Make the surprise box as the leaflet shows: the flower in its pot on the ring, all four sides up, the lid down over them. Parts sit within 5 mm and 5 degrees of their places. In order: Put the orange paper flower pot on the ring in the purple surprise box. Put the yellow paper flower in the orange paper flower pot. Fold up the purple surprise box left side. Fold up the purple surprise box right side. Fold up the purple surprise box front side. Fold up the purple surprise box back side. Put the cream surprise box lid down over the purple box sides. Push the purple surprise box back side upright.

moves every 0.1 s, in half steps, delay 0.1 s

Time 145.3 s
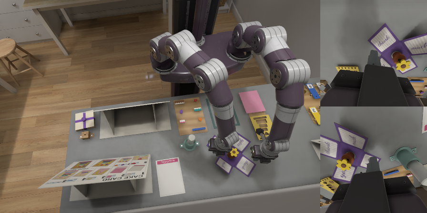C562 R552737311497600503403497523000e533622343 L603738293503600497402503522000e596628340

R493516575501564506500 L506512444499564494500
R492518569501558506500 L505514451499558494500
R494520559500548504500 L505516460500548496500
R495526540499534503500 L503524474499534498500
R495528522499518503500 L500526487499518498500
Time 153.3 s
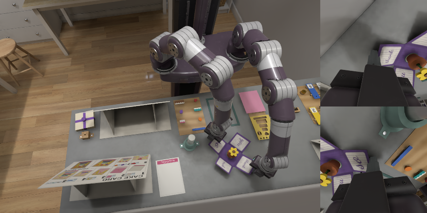C562 R554748327499600502425498566000e538626348 L602746283501600499425502566000e596643337

R513466487494500492500 L483468515506500508500
R515468486495500494500 L482470518504500504500
R517474485 L480472519504500503500
R518480487 L480478519
R519488484 L480488519
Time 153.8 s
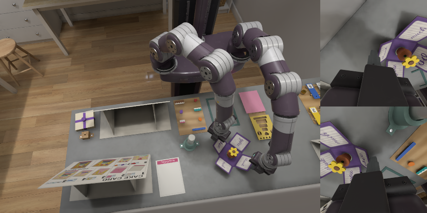C562 R558741323503600498425504566000e537621349 L598739287497600502425497566000e595635338

R521494483 L478494520
R519500484 L478498520
R518502487 L478502520
R518504487 L480502519
R518504487 L480504519
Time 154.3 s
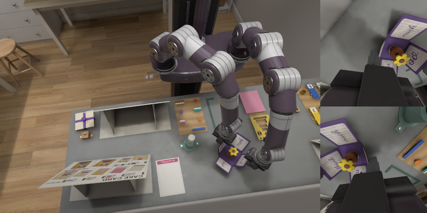C562 R564741319503600498425503566000e539623348 L593739292497600502425496566000e592632339

R514504488 L484502517
R513502489 L487500513
R508502494 L489502510
R504502496 L493502508
hold
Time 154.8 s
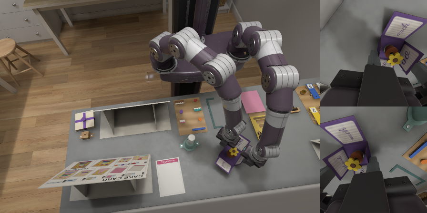C562 R567741316503600498425504566000e541625348 L589739295497600502425496566000e590630339

hold
hold
R489504510 L506504495
R480506519 L516504488
R472508525 L523508479
